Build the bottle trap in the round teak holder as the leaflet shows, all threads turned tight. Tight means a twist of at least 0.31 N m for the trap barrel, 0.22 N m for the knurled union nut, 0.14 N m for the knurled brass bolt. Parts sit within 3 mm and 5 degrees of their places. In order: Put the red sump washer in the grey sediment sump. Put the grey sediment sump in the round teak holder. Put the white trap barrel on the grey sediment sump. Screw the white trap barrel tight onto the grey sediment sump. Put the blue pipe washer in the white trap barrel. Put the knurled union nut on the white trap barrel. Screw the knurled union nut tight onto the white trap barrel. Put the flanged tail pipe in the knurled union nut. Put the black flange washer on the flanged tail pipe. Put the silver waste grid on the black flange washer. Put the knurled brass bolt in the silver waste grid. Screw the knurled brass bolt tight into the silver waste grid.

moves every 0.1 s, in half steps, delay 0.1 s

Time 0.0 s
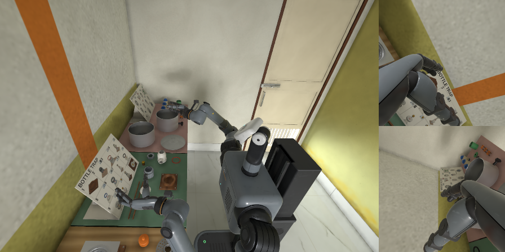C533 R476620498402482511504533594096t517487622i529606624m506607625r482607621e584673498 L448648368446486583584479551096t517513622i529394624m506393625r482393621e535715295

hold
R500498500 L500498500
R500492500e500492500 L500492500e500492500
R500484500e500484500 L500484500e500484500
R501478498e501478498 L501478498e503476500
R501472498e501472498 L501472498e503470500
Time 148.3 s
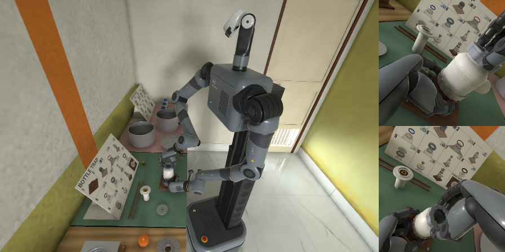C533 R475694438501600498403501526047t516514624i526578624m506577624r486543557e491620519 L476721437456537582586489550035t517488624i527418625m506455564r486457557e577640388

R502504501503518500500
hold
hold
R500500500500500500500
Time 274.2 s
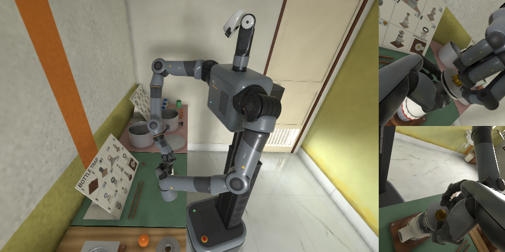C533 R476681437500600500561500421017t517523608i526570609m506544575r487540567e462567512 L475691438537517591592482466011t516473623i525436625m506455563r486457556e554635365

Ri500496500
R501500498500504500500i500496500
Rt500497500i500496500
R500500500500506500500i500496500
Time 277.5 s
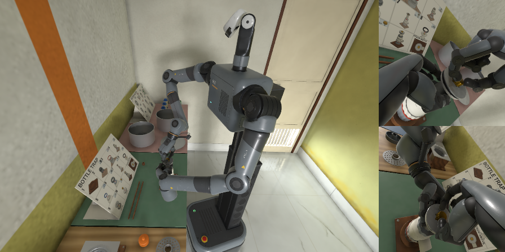C533 R476680436501600499431500428007t515528608i525559609m506545564r486542557e474588532 L475691438537517591592482466011t516473623i525436625m506455563r486457557e554635365

R498502499500528500500t508515492r500501500
R498502499500518500500
hold
hold
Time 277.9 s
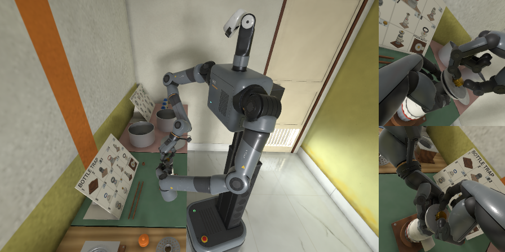C533 R475680436500600499418499443008t516528608i525559610m506545564r486543557e475592530 L475691438537517591592482466011t516473623i525436625m506455563r486457557e554635365

R501502498500514500500
R501502498500526500500
R500502497500532500500
R500502497500532500500e503526482 Lt507472490i498528487
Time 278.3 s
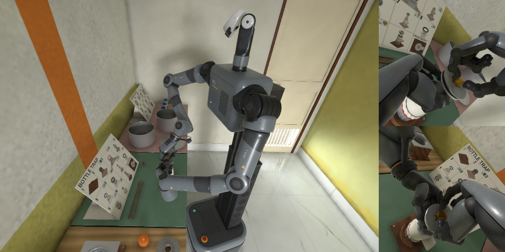C533 R475680437500600499413499451008t517528608i525559610m506545564r486543557e475594529 L475691438537517591592482466011t516473623i525436625m506455563r486457557e554635365

R498502499500532500500
R500502500500530500500
R500502500500520500500
hold
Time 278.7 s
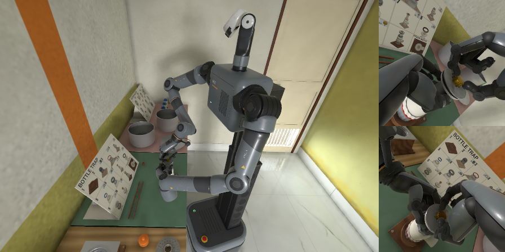C533 R475680437500600498404500473008t517528608i525559610m506545564r486543557e477600526 L475691438537517591592482466011t516473623i525436625m506455563r486457557e554635365

hold
R501502498500514500500
R500502500500526500500
R501502498500532500500e506526479
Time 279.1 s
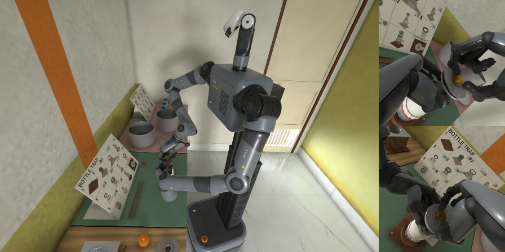C533 R475680437500600498402500480008t517528608i525559609m506545564r486543557e477601525 L475691438537517591592482466011t516473623i525436625m506455563r486457557e554635365

R501502498502532501500
R500502497502532501500
R500502500500530500500
R500502500500520500500
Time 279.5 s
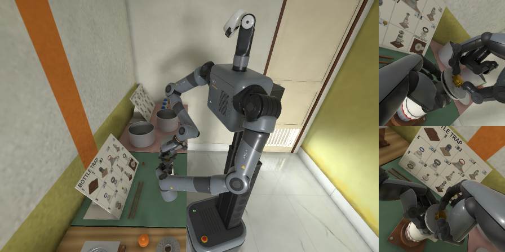C533 R475680437500600499400500503008t516528608i525559609m506545564r486543557e479607521 L475691438537517591592482466011t516473623i525436625m506455563r486457557e554635365

hold
R501502498500502500500
hold
R500502500500502500500
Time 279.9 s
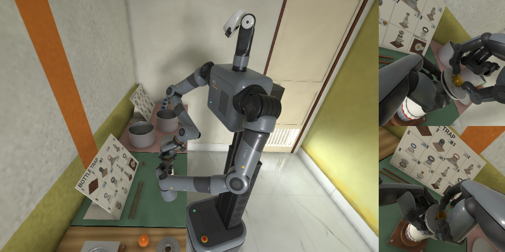C533 R475680437500600499401500512008t516528608i525559609m506545564r486543557e480609520 L475691438537517591592482466011t516473623i525436625m506455563r486457557e554635365

R500502500500514500500
R500502500500526500500e509520482
R501502498500532500500
R498502499500532500500
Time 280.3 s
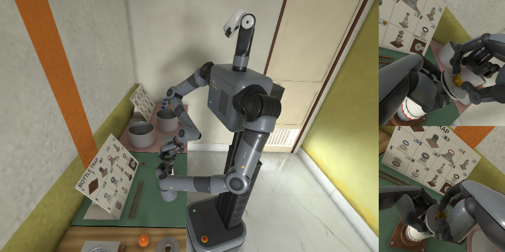C533 R475680437500600498403500524007t515528608i525559609m506545564r486543557e481611519 L475691438537517591592482466011t516473623i525436625m506455563r486457557e554635365

R500502500500532500500
R500502500500530500500
R500502500500520500500
hold
